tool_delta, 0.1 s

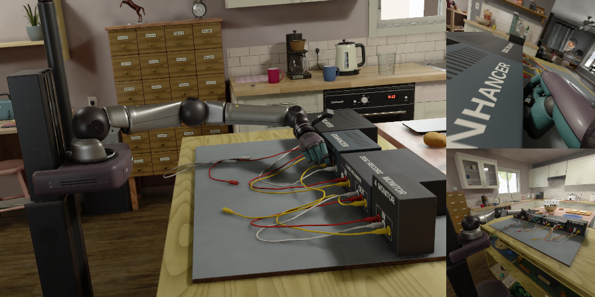R 285 503 1431, 32 85 -43, -9 -42 -90, 0, tips 10 37 105, 19 56 108, 6 45 63, -10 43 55, -22 42 51. Base. Camera 547, -2 28 96, 100 8 0

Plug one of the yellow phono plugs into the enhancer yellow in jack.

R505496500500501499500t508519488i505479484m500499500r500500500l500500500 B500500500
